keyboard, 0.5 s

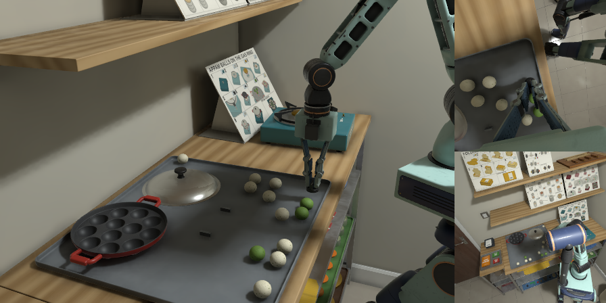R 215 527 1048, 0 100 0, 92 0 -40, 9. Base. Camera 595, -1 39 92, 100 2 0

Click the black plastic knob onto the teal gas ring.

> d38 r18 w91 x9
